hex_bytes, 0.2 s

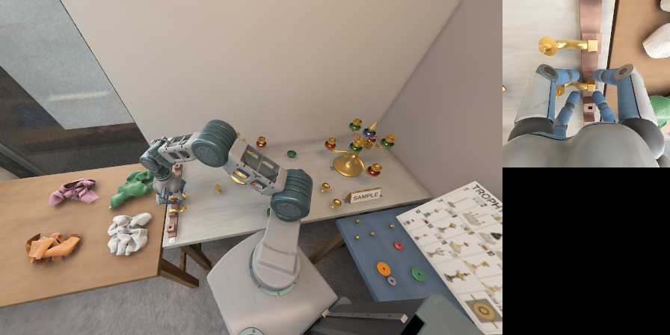R -355 715 412, -7 100 -1, -82 -5 57, 41, tips 0 -30 158, 30 0 157, 0 30 157, -30 0 157. Base. Head -33 51. Camera 1549, 0 77 63, 100 0 0

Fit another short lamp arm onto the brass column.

800800800800800800CCE80083F8007C18007FF8007CC800837800800800800800800800
